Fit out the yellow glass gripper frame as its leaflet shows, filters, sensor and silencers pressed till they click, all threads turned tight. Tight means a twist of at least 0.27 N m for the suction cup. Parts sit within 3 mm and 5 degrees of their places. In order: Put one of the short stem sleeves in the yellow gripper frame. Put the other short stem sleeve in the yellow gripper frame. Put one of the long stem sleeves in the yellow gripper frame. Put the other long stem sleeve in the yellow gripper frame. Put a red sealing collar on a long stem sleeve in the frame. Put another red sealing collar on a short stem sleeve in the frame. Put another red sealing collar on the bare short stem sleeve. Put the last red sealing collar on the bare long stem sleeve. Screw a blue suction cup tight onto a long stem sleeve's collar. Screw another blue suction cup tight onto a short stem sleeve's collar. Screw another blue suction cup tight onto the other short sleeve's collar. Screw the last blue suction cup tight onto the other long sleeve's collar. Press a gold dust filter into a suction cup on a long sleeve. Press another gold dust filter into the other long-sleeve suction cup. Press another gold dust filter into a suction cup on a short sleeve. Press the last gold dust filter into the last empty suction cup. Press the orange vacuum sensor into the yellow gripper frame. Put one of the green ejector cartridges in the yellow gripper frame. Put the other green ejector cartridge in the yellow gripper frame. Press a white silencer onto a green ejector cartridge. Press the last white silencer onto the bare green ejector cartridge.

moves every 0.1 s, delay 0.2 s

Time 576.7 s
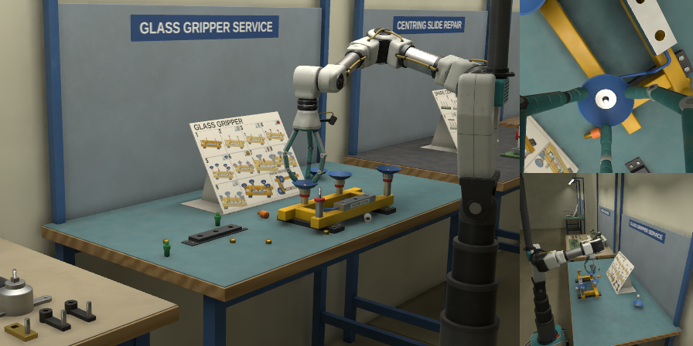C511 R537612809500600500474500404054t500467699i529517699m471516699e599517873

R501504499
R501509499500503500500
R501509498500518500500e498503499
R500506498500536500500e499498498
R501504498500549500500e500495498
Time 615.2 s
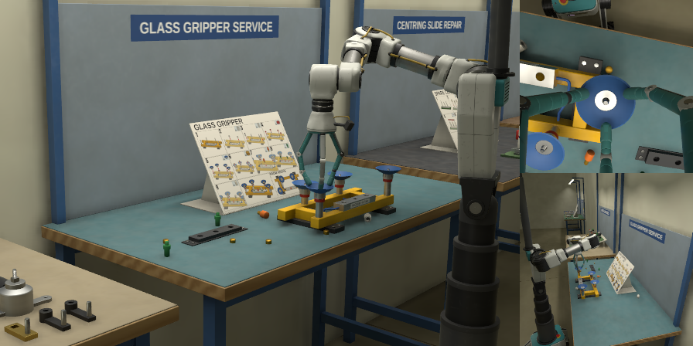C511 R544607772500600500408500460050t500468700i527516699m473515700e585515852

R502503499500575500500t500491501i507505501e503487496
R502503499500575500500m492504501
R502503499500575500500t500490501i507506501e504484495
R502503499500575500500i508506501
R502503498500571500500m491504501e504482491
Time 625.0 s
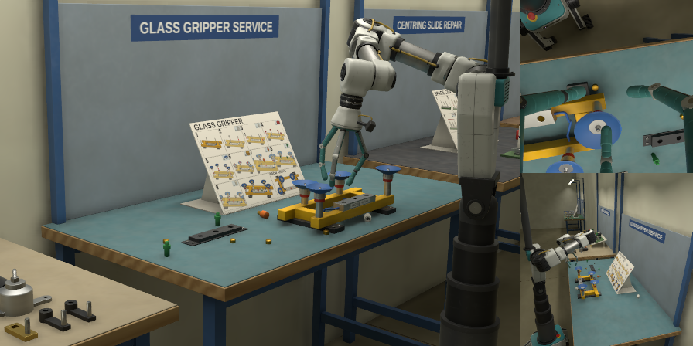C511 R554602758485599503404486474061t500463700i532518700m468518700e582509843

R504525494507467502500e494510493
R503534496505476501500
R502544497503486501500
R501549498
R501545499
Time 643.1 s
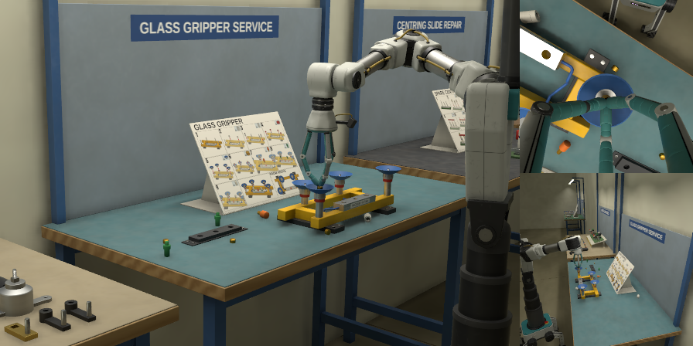C511 R544607772500600500435500424000t500494699i505502699m495502699e613516829

hold
hold
R502501499
R499492498
R486488488502498500500
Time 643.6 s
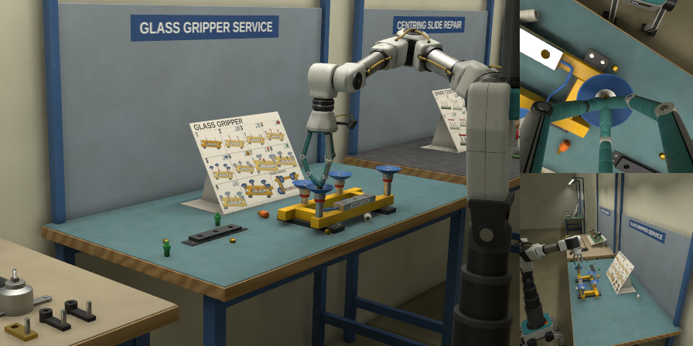C511 R544607772499600500435500424000t500494699i505502699m495501699e613515829

R469486477504496501500t500509497m512493495
R455490466506494502500t500510497i487493495m513492495e454489466
R447495462507492502500m514492494e448492458
R445499462508491503500t500504498i493496496m508496496e448496454
R445500462508491503500t500494499i504502498m496502498e450500451
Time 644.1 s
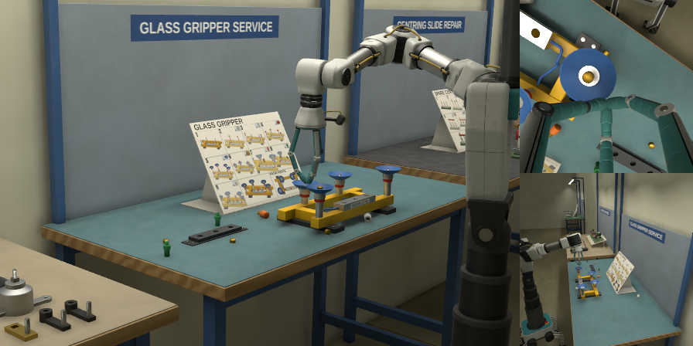C511 R533603766499600505438503421000t500495699i504503700m496503700e604513823

R445500463509491503500t500487500i511506500m489506500
R445501462510490503500t500487501i511507501m488507501
R445501461511489503500m491505501
R446502460513487503500e460510434
R448502459515485503500i501500500e464508427
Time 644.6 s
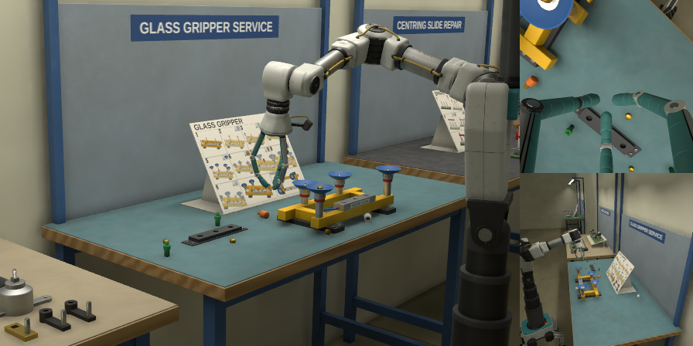C511 R508604751495598517450513414022t500482700i515509699m485508700e581512800

R454503459518482502500
R470504463523479501500
R490505469527477499500
R518506481527478498500
R540506493525480497500e501487480
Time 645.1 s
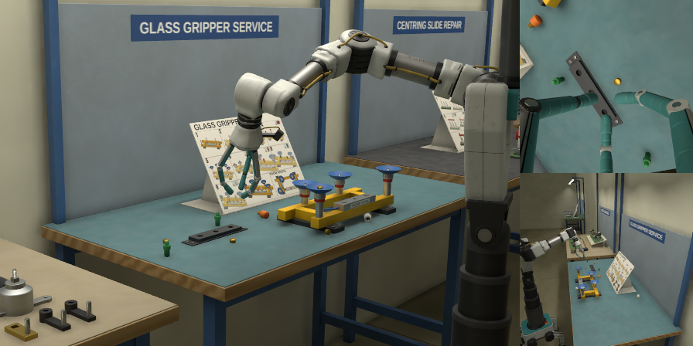C511 R488605736487591540473535411025t500481700i516509700m483509700e565516769

R556507504522483497500e505481494
R563508511519486496500
R565509515516490496500
R565509518514492496500
R564510519513493496500
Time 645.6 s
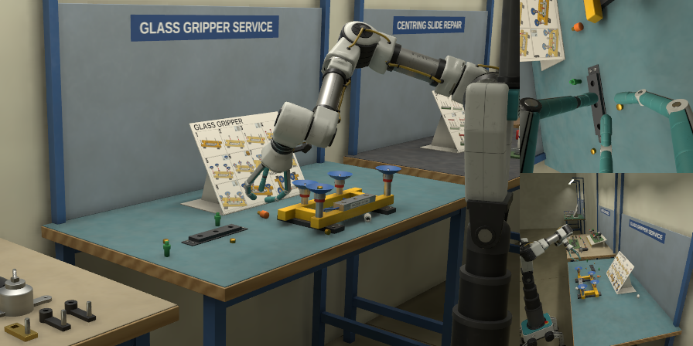C511 R506607736476573564498565424025t500481700i516509700m483509700e565511760

R563509520512494496500e503492501
R561510522511495496500e502495499
R558510522510496496500e501497498
R552509520509497496500
R545507518507497497500
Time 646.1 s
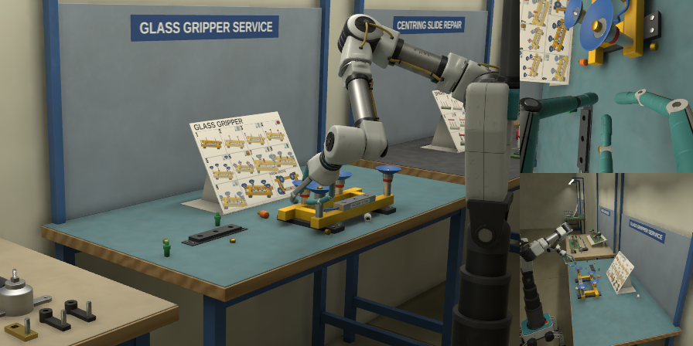C511 R533611746472562573510578438025t500481700i516509700m483509700e567507761

R541506517506498497500
R538506516506498497500
R536508517506498497500
R531511516505499498500
R515517516504499499500
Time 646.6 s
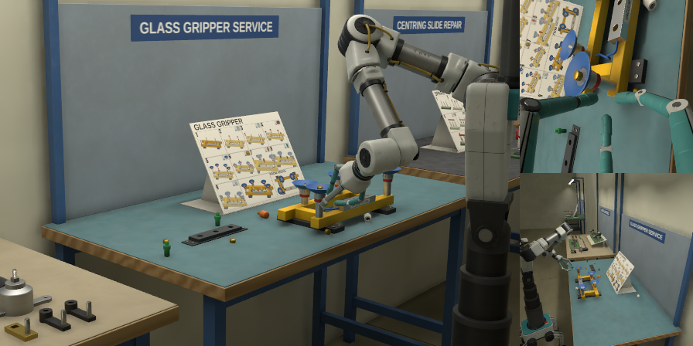C511 R552615754471556578516583446025t500481700i516509700m483509700e567507760

R498525516502500499500
R486530516
R482531515
R484528513
R487523511
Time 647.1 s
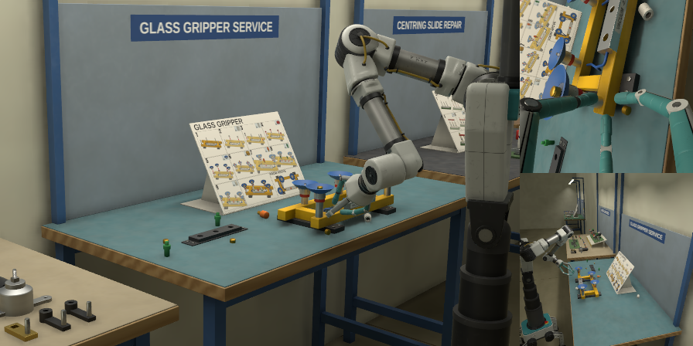C511 R555624762472553580518585450025t500481700i516509700m483509700e564513760

R491514507
hold
R499501500
hold
hold
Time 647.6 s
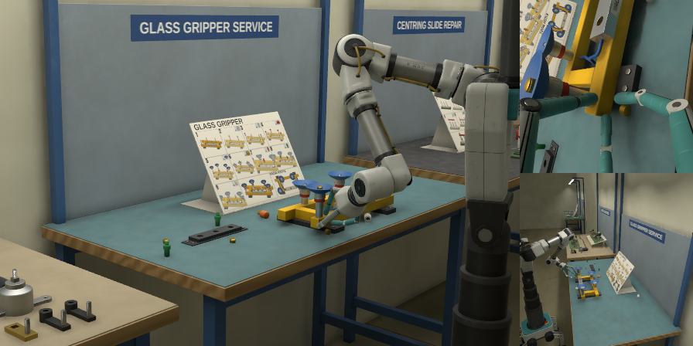C511 R550632766472553580518585450025t500481700i516509700m483509700e563519762

R501506498500501500500e498512506
R501513498500502501500e497525511
R501518498
R500519499t500504500i497498500m503499500
R500512499t500506500i495497500m504498500
R501507499t500506500m504498500
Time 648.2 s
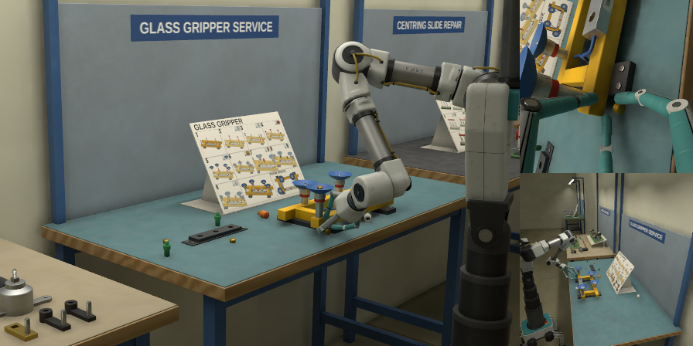C511 R550636766473553580517585449025t500481700i516509700m483509700e562526764

Rt500506500i495498500m504497500
R501501499t500506500i500501500m500501500
Rt500506500
R500500499t500502499i497500499m503500499
Rt500505497i491496497m509497497
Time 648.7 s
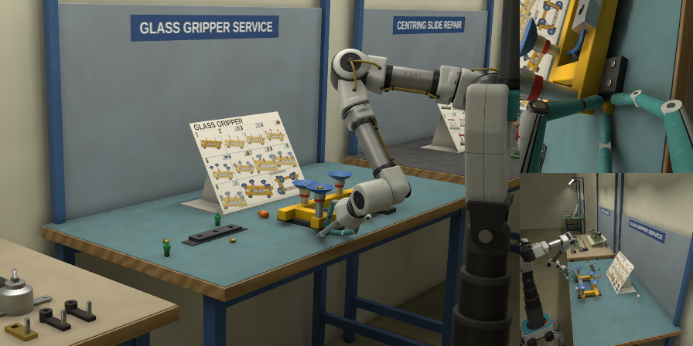C511 R550639766473553580516585450013t500490700i513506700m486506700e561529764

Rt500508496i486494495m514494496
Rm513495496
hold
Ri488497496
hold
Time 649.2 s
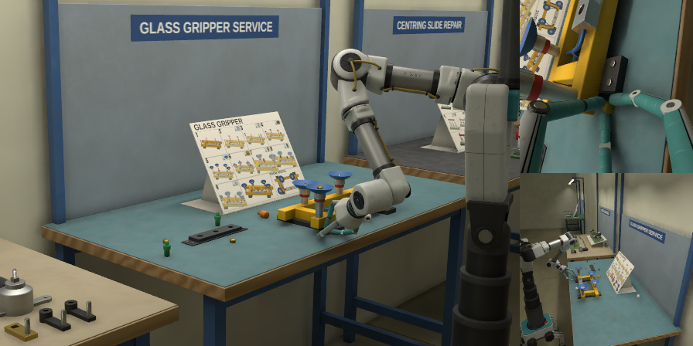C511 R550639766473553580516585450010t500492699i512504699m487505699e561529764

R500496497
R500488495
R498478492
R497469487t500504499i487497496
R495464483m513495495
R493463480t500503499i493496498m506497498
